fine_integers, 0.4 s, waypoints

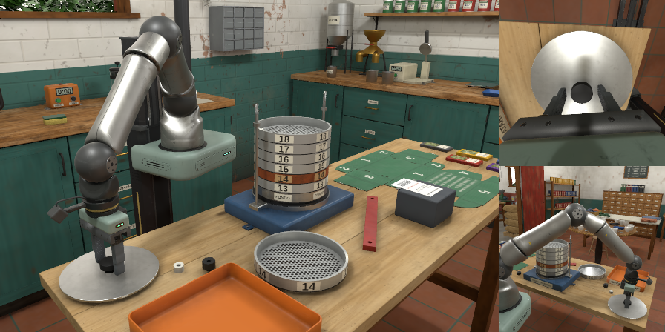R 308 -541 31, 0 0 -100, -99 12 0, 60. Base. Camera 961 -1010 512, -51 79 -34, 84 54 0
30810,-54096,3050,20826,-23511,-68,5991,0,0,0

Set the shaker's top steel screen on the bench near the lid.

30924,-53848,5574,20851,-23545,-5,5990,-14,-51,-2
